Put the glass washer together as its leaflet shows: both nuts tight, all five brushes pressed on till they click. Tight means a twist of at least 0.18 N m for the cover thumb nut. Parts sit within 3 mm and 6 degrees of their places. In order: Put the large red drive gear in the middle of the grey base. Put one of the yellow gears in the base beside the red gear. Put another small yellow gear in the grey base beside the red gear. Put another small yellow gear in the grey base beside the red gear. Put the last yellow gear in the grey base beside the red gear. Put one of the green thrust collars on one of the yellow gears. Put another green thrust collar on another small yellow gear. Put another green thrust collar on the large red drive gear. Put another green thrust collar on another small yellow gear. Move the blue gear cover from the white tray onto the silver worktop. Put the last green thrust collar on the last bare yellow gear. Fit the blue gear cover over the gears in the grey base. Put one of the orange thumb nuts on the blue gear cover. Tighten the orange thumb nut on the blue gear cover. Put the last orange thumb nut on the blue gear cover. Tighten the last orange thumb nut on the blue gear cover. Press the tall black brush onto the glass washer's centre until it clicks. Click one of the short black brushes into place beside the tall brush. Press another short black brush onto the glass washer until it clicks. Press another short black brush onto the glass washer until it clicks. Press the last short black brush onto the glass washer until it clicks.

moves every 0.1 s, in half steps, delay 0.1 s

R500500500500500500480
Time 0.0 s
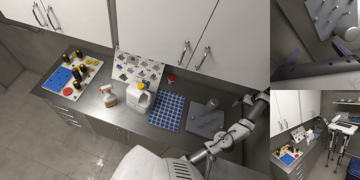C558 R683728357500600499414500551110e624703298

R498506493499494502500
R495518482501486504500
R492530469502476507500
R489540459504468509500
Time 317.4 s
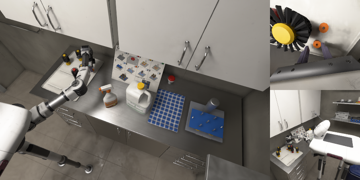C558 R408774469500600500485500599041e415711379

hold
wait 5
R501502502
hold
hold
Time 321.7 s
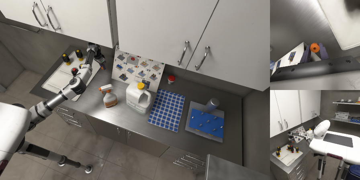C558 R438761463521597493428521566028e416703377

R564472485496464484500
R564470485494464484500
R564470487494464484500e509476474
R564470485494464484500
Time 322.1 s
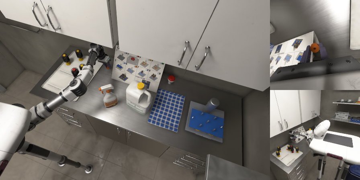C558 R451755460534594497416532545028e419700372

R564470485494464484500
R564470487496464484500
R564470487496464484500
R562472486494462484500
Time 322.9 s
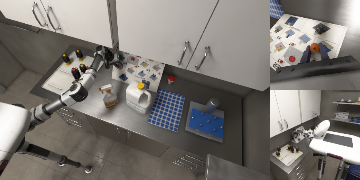C558 R476744455551585511414552499028e424694359

R561470488496464484500
R561470488495464482500
R562470486495464482500
R562472486494462484500
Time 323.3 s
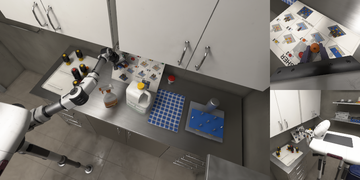C558 R490737452557579524426561474028e426693352

R560470488496464484500
R557472489496466486500
R546478490497472489500
R533484493496478491500
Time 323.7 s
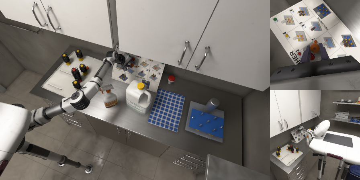C558 R502731450558574535442568454028e429695347

R518492497
Re498496499
hold
hold
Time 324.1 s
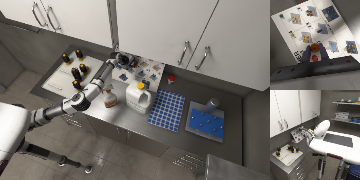C558 R506729449557572540450569448028e429696346

hold
B500499500
B501496499
B501492498
B502488498
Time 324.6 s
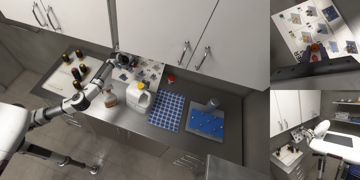C558 R507729449557572540450569448028e430695346

B502483497
B503479496
B503475495
B504472495
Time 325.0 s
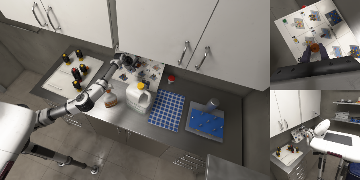C558 R514729447558572539449569449028e437695345

B504468494
B505465493
B505463493
B506460493
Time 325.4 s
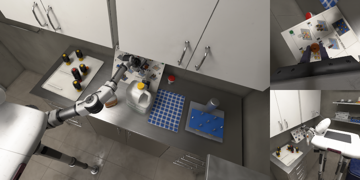C558 R528729444558572538448569449028e451695342

B506458492
B506456491
B506454491
B506453491
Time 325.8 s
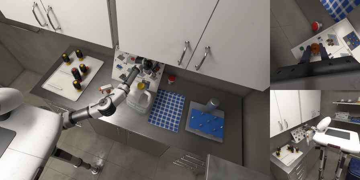C558 R551729438559572537447569451028e470695339

B507453491
B507453491
B507452491
B506453491
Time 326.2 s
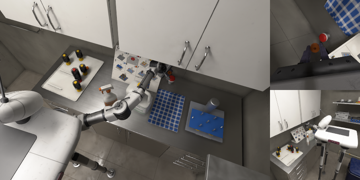C558 R575729431560572535446569452028e491695334

B506454491
B506455492
B506457492
B506459492
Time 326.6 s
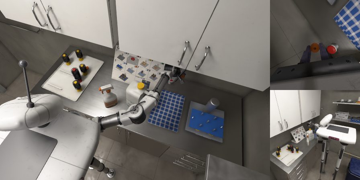C558 R598729424561572534445569453028e511695329

B505462492
B505465493
B504468494
B504471495
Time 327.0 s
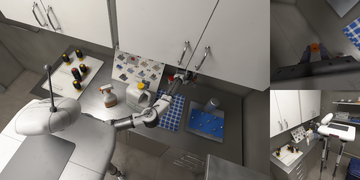C558 R617729417561572533444569455028e529695325

B503474496
B503478496
B503482496
B502487497
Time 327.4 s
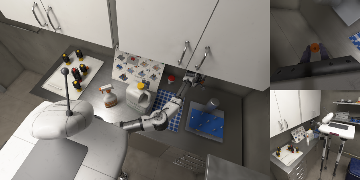C558 R630729413562572532443569455028e540695321

B501491498
hold
hold
hold
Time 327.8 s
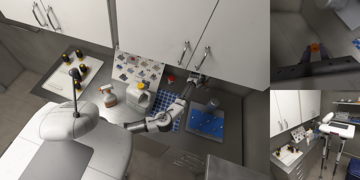C558 R635729411562572531443569456028e545695320

hold
hold
R499502498
R492512483495494505500
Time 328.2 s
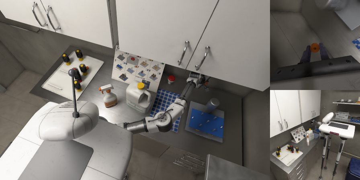C558 R635729411562572531443569456028e545695320

R487524465489488509500
R483536443481482515500
R475544433478478521500
R473548426475476522500e504508457
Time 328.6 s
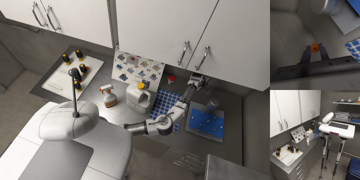C558 R633732406558576531443564449028e546696315

R471548425475474522500e501506459
R472548424475474522500e502510463
R471548425475476522500e502512469
R471548425475476522500e501512473
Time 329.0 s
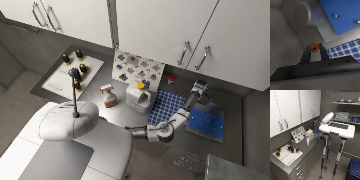C558 R627743389539589524446543428028e546698306

R473548424475476522500e499510475
R474548422476476520500
R474546422474476520500
R473546426476476520500
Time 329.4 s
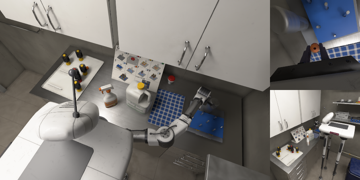C558 R622753374523597513455522414028e547700300

R476542431478478521500
R482536447483484516500
R488528468489490509500
R494518484e501498498
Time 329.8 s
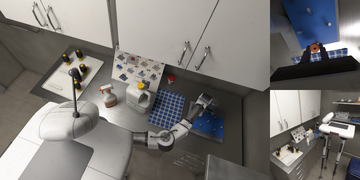C558 R617761360509600500467503406028e547704297

Re500494500
R500498500498500499500
hold
hold
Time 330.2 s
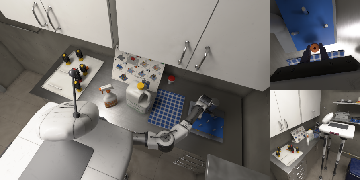C558 R617763358507600498468500405028e547704297

hold
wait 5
R499504502
R499508504
R499510504
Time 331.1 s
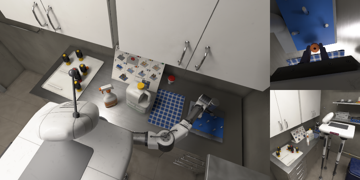C558 R617764358507600497469500405028e547703297

R501510504
R501512502
R500512500
R500512500501500498500
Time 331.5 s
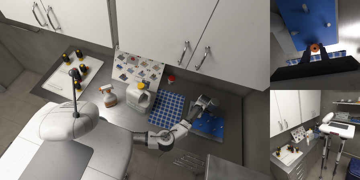C558 R617766359507600497469500405028e547705298

R500510500
R500510500
R500510500
R500510500
